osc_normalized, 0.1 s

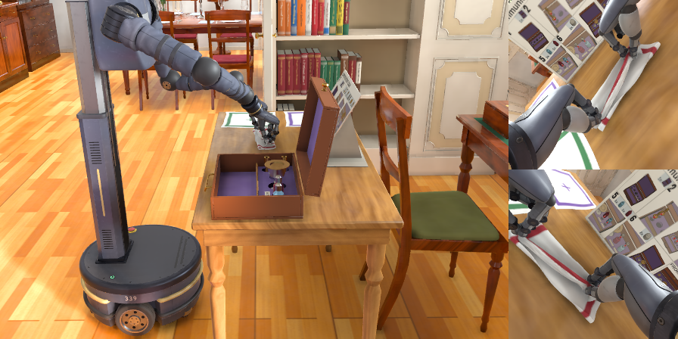R 567 -20 27, -1 0 -100, 94 35 -1, 0, tips 14 37 126, 24 50 126, 6 51 126, -10 43 56, -22 42 51. L 527 147 28, 0 0 -100, -94 33 0, 0, tips 15 -40 125, 22 -46 124, 7 -47 126, -10 -43 56, -22 -42 51. Base. Camera 500 -2034 742, 0 92 -39, 100 -1 -2

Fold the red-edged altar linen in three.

[0.000, 0.001, -0.010, 0.000, 0.000, 0.000, 1.00, 0.000, 0.000, 0.000, 0.000, 0.000, 0.000, 0.000, 0.000, 0.000, 0.000, 0.000, 0.000, 0.000, 0.000, 0.000, 0.000, -0.001, -0.007, 0.000, 0.000, 0.000, 0.99, 0.000, 0.000, 0.000, 0.000, 0.000, 0.000, 0.000, 0.000, 0.000, 0.000, 0.000, 0.000, 0.000, 0.000, 0.000, 0.000, 0.000, 0.000]
